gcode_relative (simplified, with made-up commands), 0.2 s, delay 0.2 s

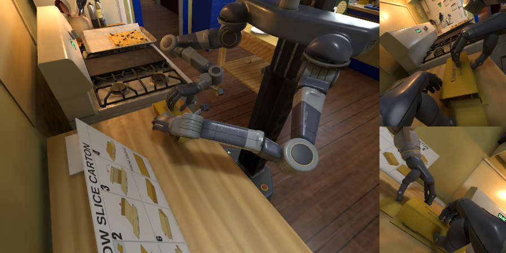R 421 -133 945, 60 -4 -80, 80 -5 60, 32, tips 15 23 124, 21 70 125, 4 71 125, -12 71 122, -27 73 109. L 502 -47 927, -13 -28 -95, -26 93 -24, 72, tips 15 -3 125, 21 -90 125, 4 -89 125, -12 -89 122, -28 -91 108. Base. Camera 756 466 1499, -41 -59 -69, -83 55 2

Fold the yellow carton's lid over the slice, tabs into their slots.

T1 G91 G1 X-0.1 Y0.5 Z-1.3 A0.0 B0.0 C0.0 S28.4
T2 G91 G1 X0.0 Y0.0 Z0.0 A0.0 B0.0 C0.0 S56.2
T2 M100 (index) -0.5 0.9 -0.4
